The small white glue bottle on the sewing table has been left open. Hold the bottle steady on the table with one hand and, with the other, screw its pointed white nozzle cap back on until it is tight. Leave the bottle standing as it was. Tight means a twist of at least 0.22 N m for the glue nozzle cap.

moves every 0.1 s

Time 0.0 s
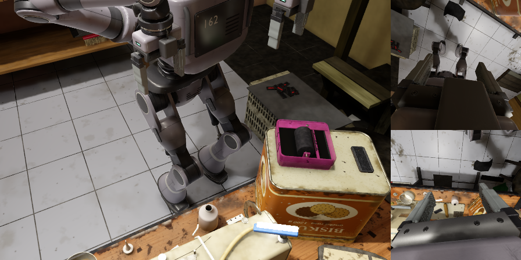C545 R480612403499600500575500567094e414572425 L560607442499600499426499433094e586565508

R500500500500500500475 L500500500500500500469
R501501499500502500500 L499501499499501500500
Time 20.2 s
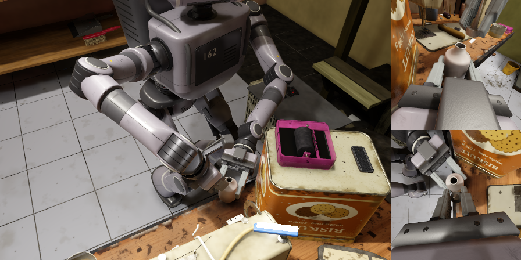C545 R516666372543585530558500418024e440610404 L521683374462515409408500539047e574670488

R505500503
R502500501
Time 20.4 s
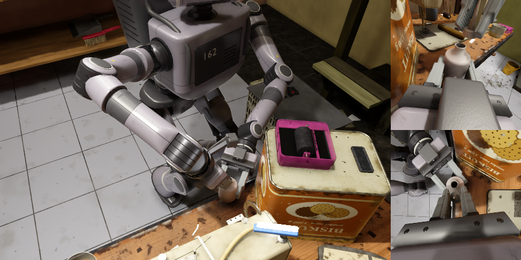C545 R517666373542585532560500420024e442610404 L521683374462515409408500539047e574670488

hold
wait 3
R499500499
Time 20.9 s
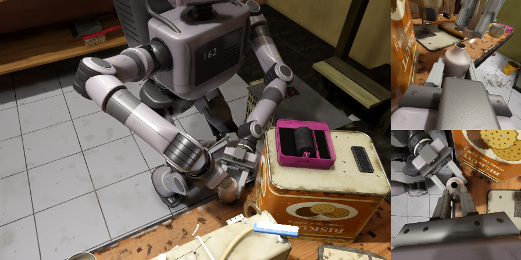C545 R518666373542585531560500420024e442610404 L521683374462515409408500539047e574670488

hold
hold
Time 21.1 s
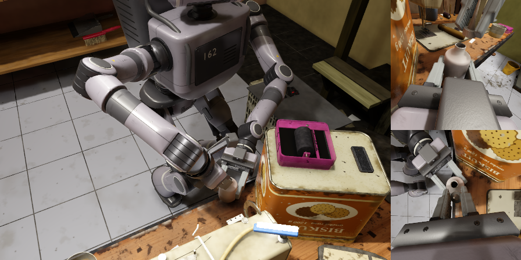C545 R517666372542585531560500420024e442610404 L521683374462515409408500539047e574670488

hold
R503501503503499497500
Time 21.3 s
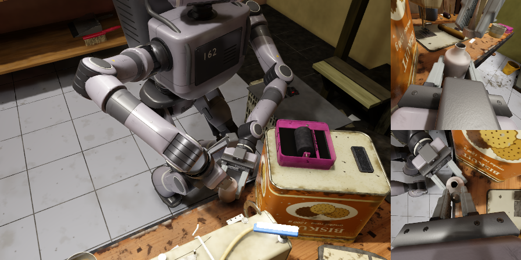C545 R518666373543585532560500420024e442610404 L521683374462515409408500539047e574670488

R506501506505499494500
R508501507505500492500
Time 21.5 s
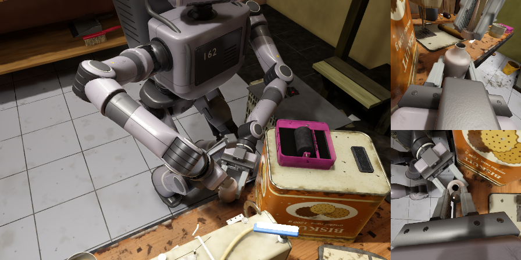C545 R519667374546582535560500420024e441612403 L521683374462515409408500539047e574670488

R509502508505500493500
R508503506504500496500
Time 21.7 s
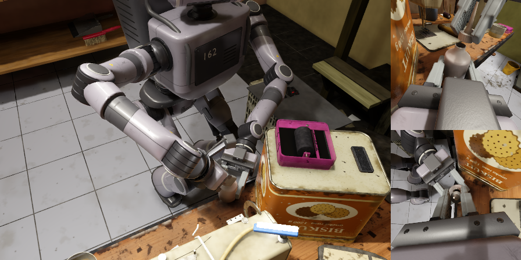C545 R521667376551577539560500420024e440613403 L521683374462515409408500539047e574670488

R506502504
R503501502
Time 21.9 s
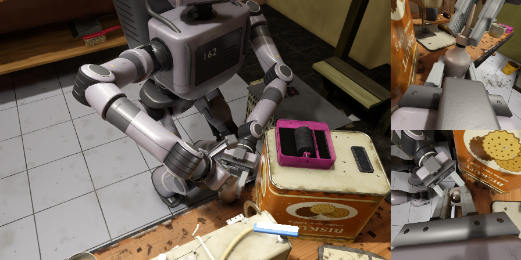C545 R522667376551577539560500420024e441614402 L521683374462515409408500539047e574670488

R501500501
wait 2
R500501500
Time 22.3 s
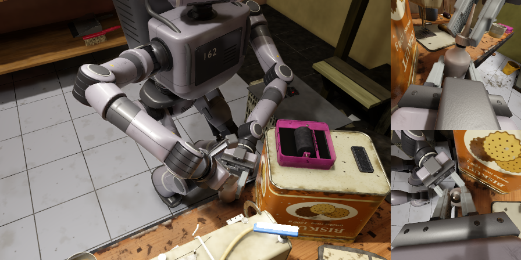C545 R522667377551577539560500420024e441614402 L521683374462515409408500539047e574670488

R500503500
R500505500
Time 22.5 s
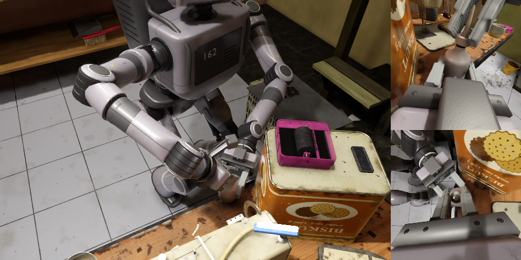C545 R522668377551577539560500420024e441614402 L521683374462515409408500539047e574670488

R500505499
R500504500
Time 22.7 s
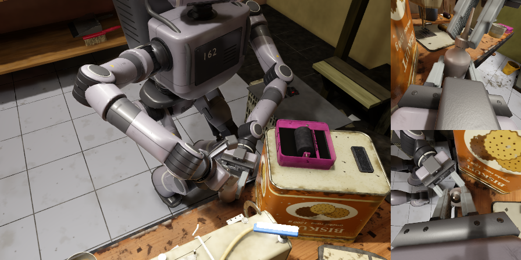C545 R522668377551576539560500420024e441614402 L521683374462515409408500539047e574670488

R501504500
R502504501
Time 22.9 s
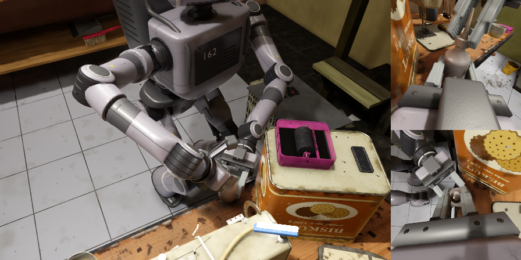C545 R522668377551576539560500420024e441614402 L521683374462515409408500539047e574670488

R503504502499500501500
R503504503498500502500
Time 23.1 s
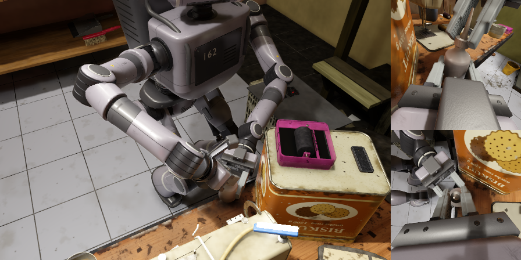C545 R523668377551577538560500420024e441614402 L521683374462515409408500539047e574671488

R503504502497500504500
R502505502496500506500
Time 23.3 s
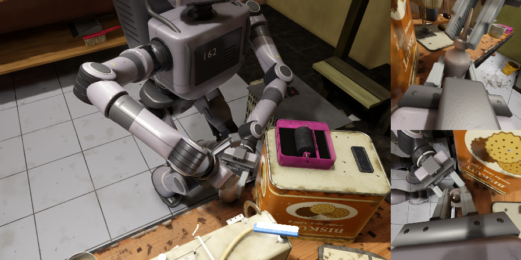C545 R523669377548580536560500420024e441613403 L521683374462515409408500539047e574671488

R501505501495500507500
R500502500496500506500
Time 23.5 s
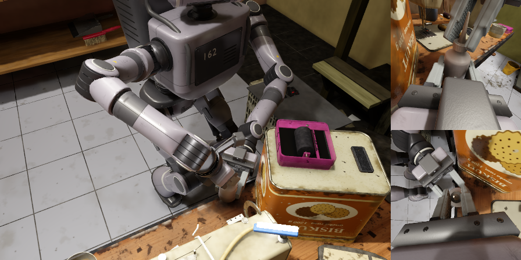C545 R523670378544583533560500420024e443611403 L521683374462515409408500539047e574671488

R499502499498500503500
R498503499
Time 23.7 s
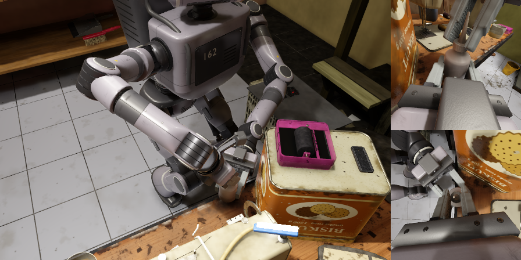C545 R523670378543584533560500420024e444610403 L521683374462515409408500539047e574671489

R498503499499500501500
hold
hold
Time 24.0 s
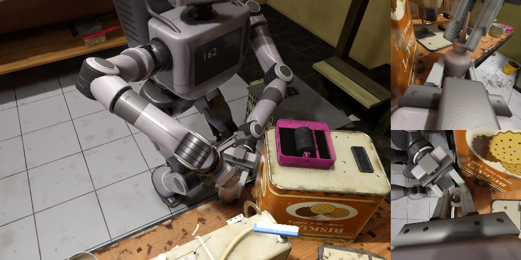C545 R523670377543584532560500420024e444610403 L521683374462515409408501539047e574671488

R499503498500511501500
R500503498500523501500
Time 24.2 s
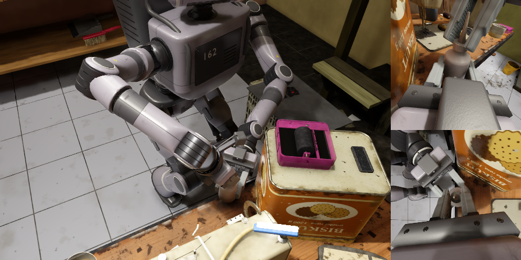C545 R523670377545584530555500416024e442610404 L521683374462515409408500539047e574671488

R500503497499534501500
R500503496500541501500
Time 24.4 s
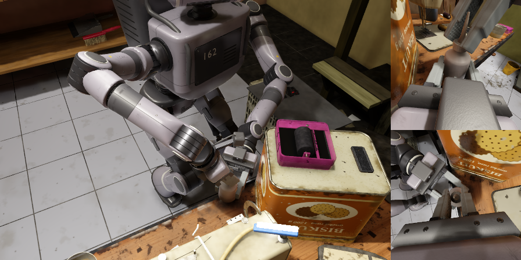C545 R523670377549584521540500408024e438607407 L521683374462515409408500539047e574671488

R500503496501545501500
R499503497501544501500
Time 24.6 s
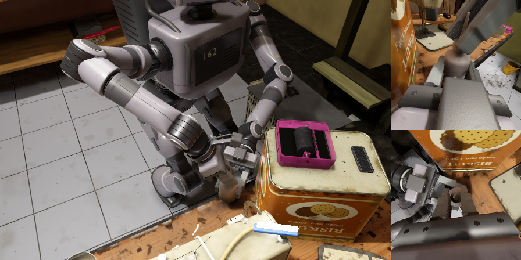C545 R524670376554584505509500400024e436600411 L521683374462515409408500539047e574670488

R498502497501536501500
R498502498501527501500e523471520
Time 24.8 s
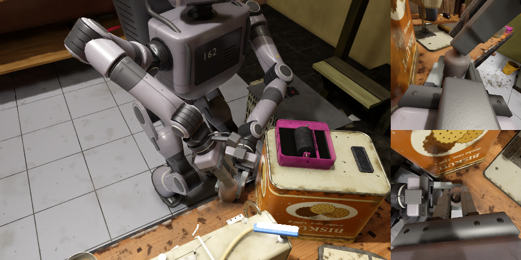C545 R524670375552584485473500404024e440591417 L521683374461515409408500539047e574670488

R498502498501524501500e520480516
R498503499501523501500e513489509
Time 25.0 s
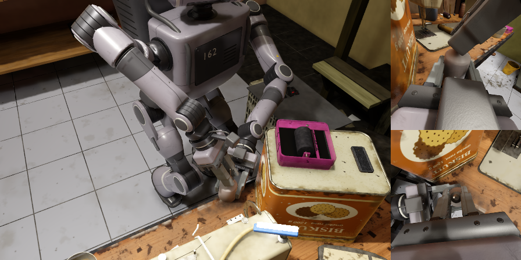C545 R523670375548584476455500410024e445587421 L521683374462515409408500539047e574670488

R498503500501522501500e505497502
R498503500502522501500e503501498
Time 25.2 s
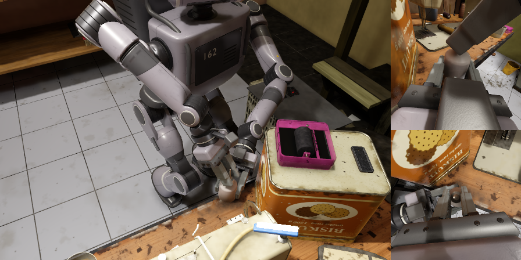C545 R523670375545584470444500417024e446585422 L521683374462515409408500539047e574671488

R498503500502523501500e503504495
R498503500502525501500e504505493
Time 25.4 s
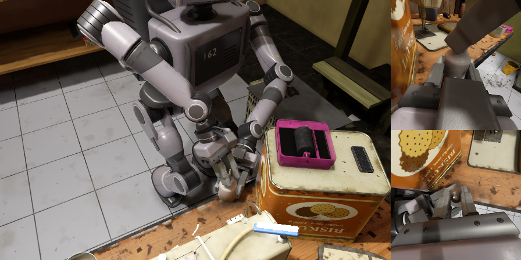C545 R523670374539584463431500427024e447585422 L521683374461515409408500539047e574671488

R497503500502532500500e509508489
R497503499502538500500e514512484
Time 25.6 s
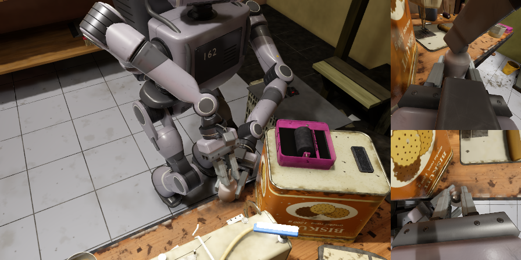C545 R522670374527584453414500449024e449586420 L521683374461515409408500539047e574671488

R497503499502542500500e518518479
R496503499502544500500e522523477
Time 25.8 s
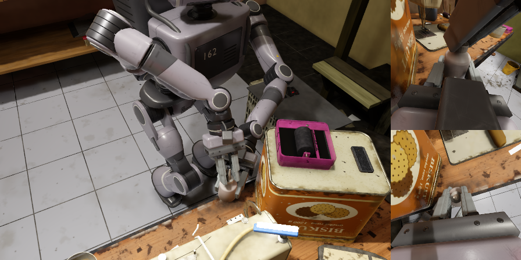C545 R522670374512584447402500478024e453590416 L521683374461515409408500539047e574670488

R497503500501538500500e520524478
R498503500501530500511e516522482
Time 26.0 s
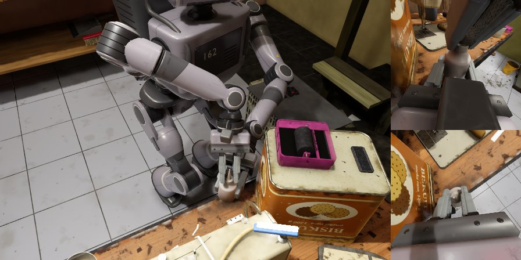C545 R521670374496584446400500507024e458594412 L521683374461515409408500539047e574670488

R498503500501517499500
R499503500501506499500
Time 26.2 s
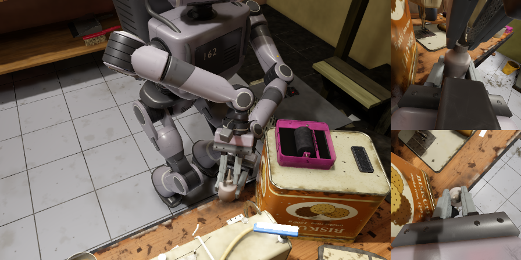C545 R521670374488584447402500522024e461597410 L521683374461515409408500539047e574670488

hold
R500502500502500500500
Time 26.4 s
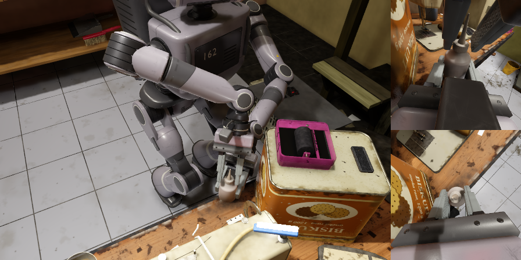C545 R521671374488584448403500523035e461597410 L521683374462515409408500539047e574670488

R500500500501500500500
R500500500500499500500e497504497
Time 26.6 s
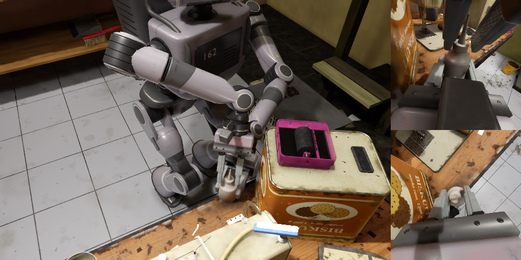C545 R521670374488585448403500523035e461597410 L521683374462515409408500539047e574670488

R501500499500490500500e487508494
R502500499500479500500
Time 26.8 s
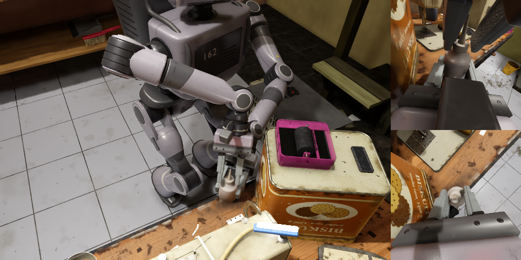C545 R521671374489585448402500520035e458599408 L521683374462515409408500539047e574670488

R502499500500468500500
R503499501500460500500
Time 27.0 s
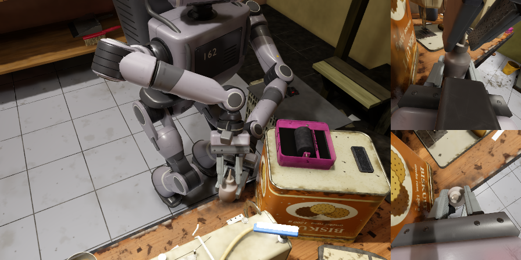C545 R521671374503585447400500494035e452600408 L521683374462515409408500539047e574670488

R503499501500457499500e454521496
R503500501500456499500
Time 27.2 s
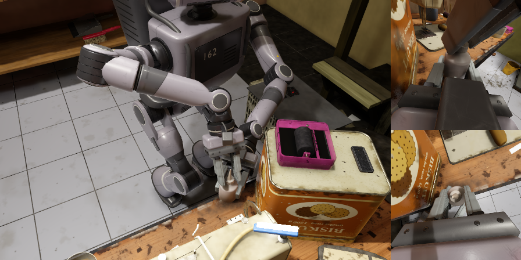C545 R522670374520585451407500462035e442605407 L521683374462515409408500539047e574670488

R503499502499456500500
R503500502499457500500
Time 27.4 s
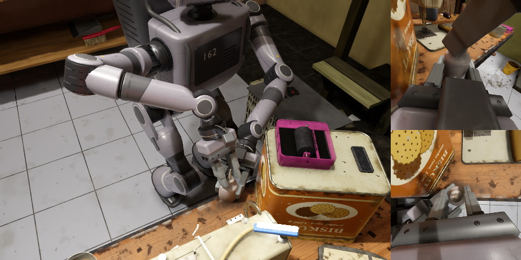C545 R522670374535585460425500434035e433610406 L521683374462515409408500539047e574670488

R502500501499458500500
R501500501499459500500e485524497
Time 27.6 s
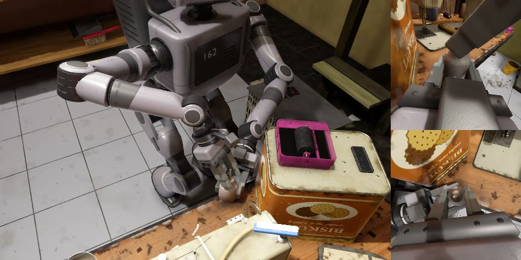C545 R523671375545585473449500414035e428615406 L521683374462515409408500539047e574670488

R501499502499459500500
R501500502499459500500
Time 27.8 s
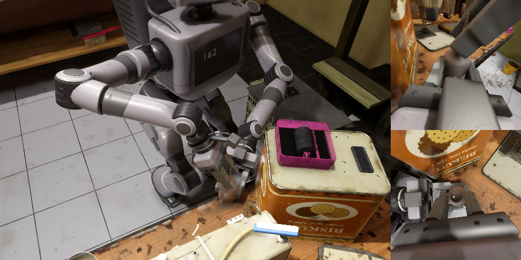C545 R523670375551585484470500405035e427620405 L521683374462515409408500539047e574671488

R501500502499458500500
R500501503500457500500e519499492
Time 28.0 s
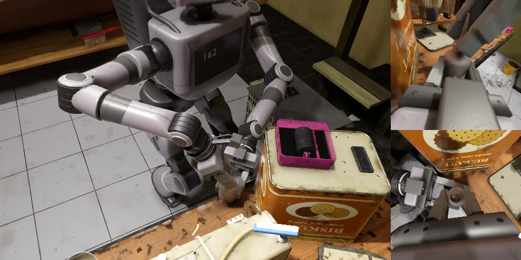C545 R523670376553585504508500400035e429621404 L521683374462515409408500539047e574671488

R499501504500459500500e526490493
R499501503499466500500e526488495
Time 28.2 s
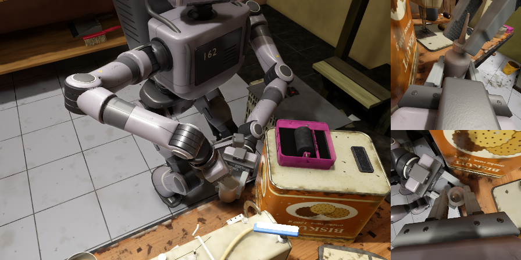C545 R523670377549585521538501408035e434619402 L521683374462515409408500539047e574670488

R500500501499477500492
R500500500500489500500e510496499
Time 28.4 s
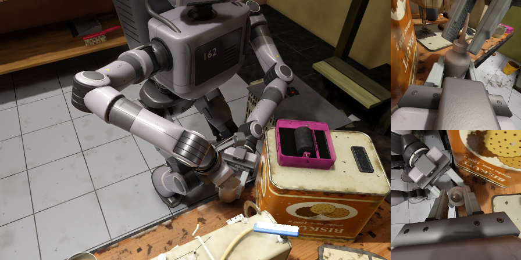C545 R523670377544585529555500416035e439618401 L521683374462515409408500539047e574670488

hold
hold
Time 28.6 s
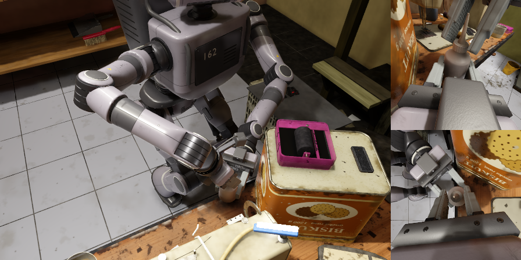C545 R523670377544585531557500418035e440617401 L521683374462515409408500539047e574670488

hold
hold
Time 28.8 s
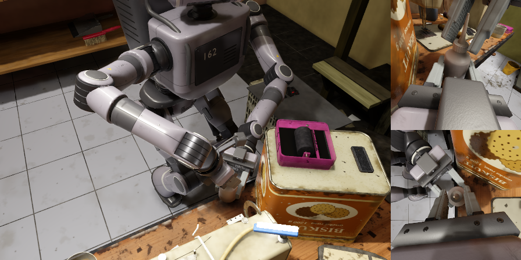C545 R523670377544585531557500418035e440617401 L521683374462515409408500539047e574670488

hold
R500500500500500500492
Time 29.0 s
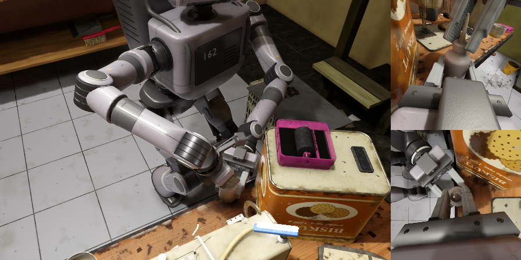C545 R523670377544585531557500418027e440617401 L521683374462515409408500539047e574670488

hold
hold
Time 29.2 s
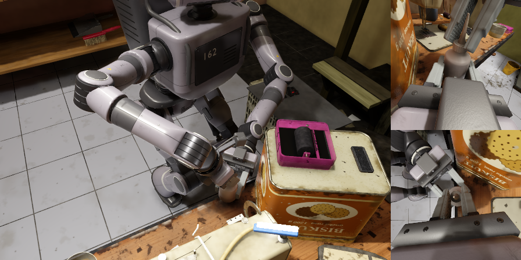C545 R523670377544585531557500418024e440617401 L521683374462515409408500539047e574670488

R500500500500505500500
R501500499500515500492
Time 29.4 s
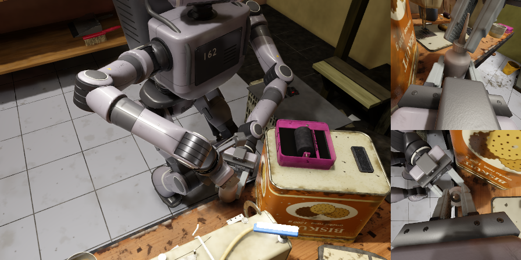C545 R523670377544585529555500416024e439617402 L521683374462515409408500539047e574670488

R501500498500527500500
R501500498500537500500
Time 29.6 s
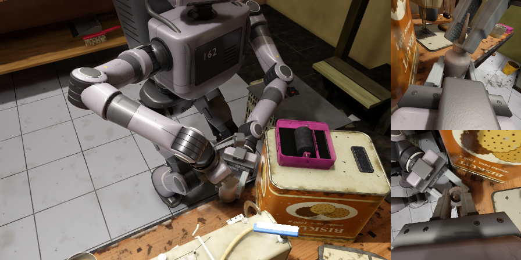C545 R523670377548585523543500410024e435616403 L521683374462515409408500539047e574670488

R500500497500542500500
R500500497501544500500
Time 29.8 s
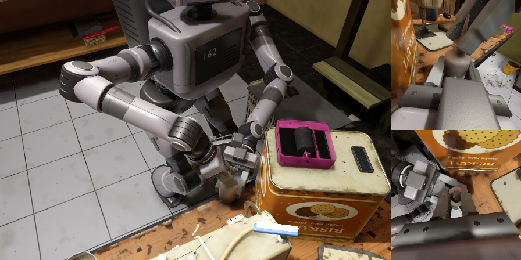C545 R523671376553585503506499400024e431612406 L521683374462515409408500539047e574671488

R500500497501544500500
R500500498501543500500
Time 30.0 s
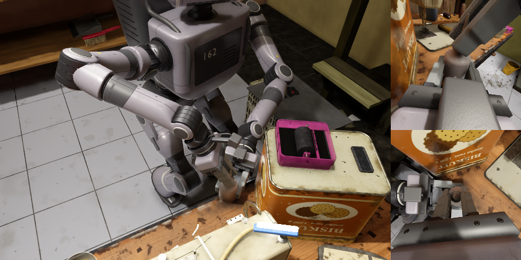C545 R523671375551585485473499404024e432604410 L521683374462515409408500539047e574671488

R499501498501541499500e537446529
R498501498502537499500
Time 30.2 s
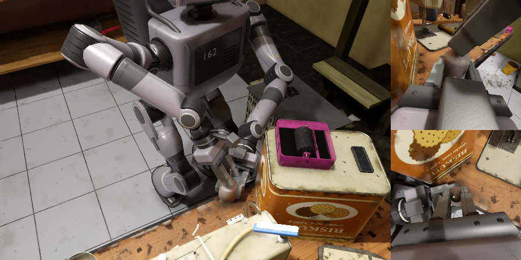C545 R523670375544585470445499416024e439592417 L521683374462515409408500539047e574671488

R498501499502533500500e532476515
R498502499502534501500e517497499
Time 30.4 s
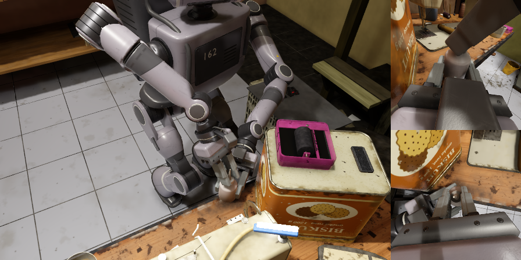C545 R523670374535585460426499433024e447586421 L521683374462515409408500539047e574670488

R497502498501539500500e514509488
R497501498501542500500e516515482 L500501499
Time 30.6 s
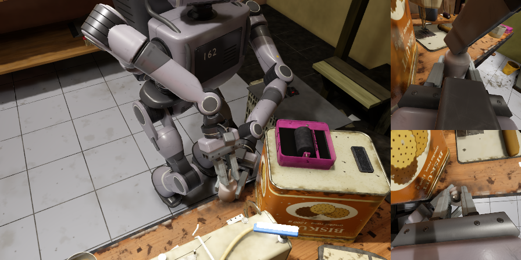C545 R522670374526585454414499449024e450587419 L521683374462515409408500539047e574671488

R497501498501539499500e517517481
R498501499501533499500e515517483
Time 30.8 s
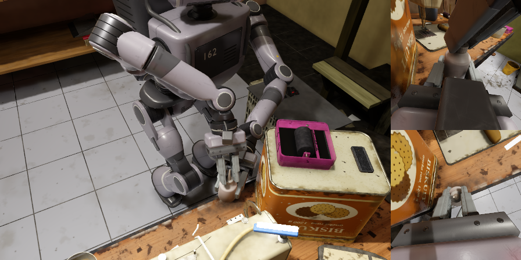C545 R521670374508585447401499484024e454591415 L521683374462515409408500539047e574670488

R498501499501526499500e513517485
R498501499501521499500e511515487
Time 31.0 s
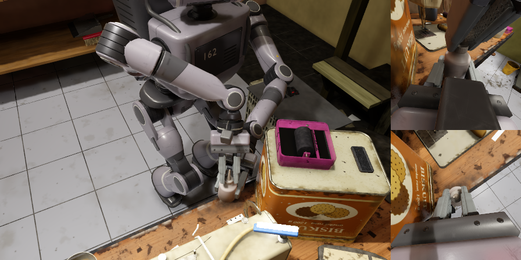C545 R521670374497585447400500504024e457594412 L521683374461515409408500539047e574670488

R499501499500517499500e509513490
R499501500500512500500e506510493
